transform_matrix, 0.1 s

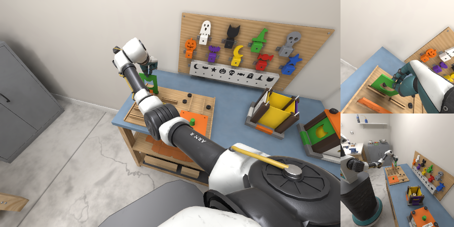R 701 -248 189, 5 -3 -100, 72 -70 6, 0, tips 15 39 124, 24 51 125, 5 52 124, -10 40 59, -20 38 55. Base. Head -29 49. Camera 79 -40 642, 55 -31 -77, -48 -88 2
matrix: 0.698 0.715 0.046 0.701 0.716 -0.697 -0.034 -0.248 0.008 0.057 -0.998 0.189; gripper: 0.000; thumb: 0.015 0.039 0.124; index: 0.024 0.051 0.125; middle: 0.005 0.052 0.124; ring: -0.010 0.040 0.059; little: -0.020 0.038 0.055
base: 0.000 0.000 0.000
head: -0.499 0.851

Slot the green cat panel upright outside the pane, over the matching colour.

matrix: 0.698 0.715 0.046 0.701 0.716 -0.697 -0.034 -0.247 0.008 0.057 -0.998 0.189; thumb: 0.020 0.073 0.105; index: 0.018 0.032 0.116; middle: 0.005 0.036 0.115
base: 0.001 0.000 -0.049
head: -0.500 0.848
